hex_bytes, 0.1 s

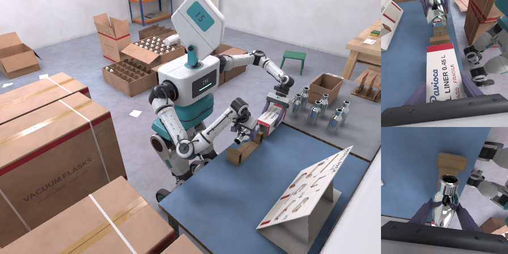R 274 853 1025, 29 90 34, -75 -1 66, 69. L 438 918 1209, -40 79 -46, -75 0 66, 80. Base. Camera 968, -1 61 79, 100 2 0

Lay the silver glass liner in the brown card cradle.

81180484A8077FA7F980D80B81181980E8017EE6BC800800800
